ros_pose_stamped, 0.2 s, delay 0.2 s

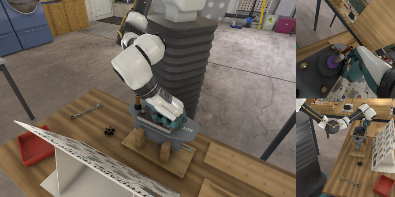R 509 -401 191, -1 -1 -100, 61 79 -1, 7, tips 18 32 106, 18 63 108, 7 43 73, -10 40 64, -22 39 58. Base. Camera 797 -609 562, -71 35 -61, 44 90 1
pose: {position: {x: 0.5093, y: -0.4006, z: 0.1912}, orientation: {x: -0.325, y: -0.946, z: 0.005, w: 0.001}}
gripper: {position: 0.0065}
thumb: {thumb_x: 0.0182, thumb_y: 0.0317, thumb_z: 0.1055}
index: {index_x: 0.0181, index_y: 0.0632, index_z: 0.1076}
middle: {middle_x: 0.0066, middle_y: 0.0433, middle_z: 0.0726}
ring: {ring_x: -0.0095, ring_y: 0.0403, ring_z: 0.0645}
little: {little_x: -0.0219, little_y: 0.0392, little_z: 0.0584}
base: {forward: 0.0000, left: 0.0000, turn_left: 0.000}

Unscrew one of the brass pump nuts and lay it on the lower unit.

pose: {position: {x: 0.5094, y: -0.3994, z: 0.1923}, orientation: {x: -0.434, y: -0.901, z: 0.000, w: -0.002}}
gripper: {position: 0.0023}
thumb: {thumb_x: 0.0172, thumb_y: 0.0359, thumb_z: 0.1063}
index: {index_x: 0.0180, index_y: 0.0626, index_z: 0.1072}
middle: {middle_x: 0.0066, middle_y: 0.0434, middle_z: 0.0736}
ring: {ring_x: -0.0095, ring_y: 0.0403, ring_z: 0.0660}
little: {little_x: -0.0208, little_y: 0.0393, little_z: 0.0599}
base: {forward: 0.0001, left: 0.0000, turn_left: 0.000}
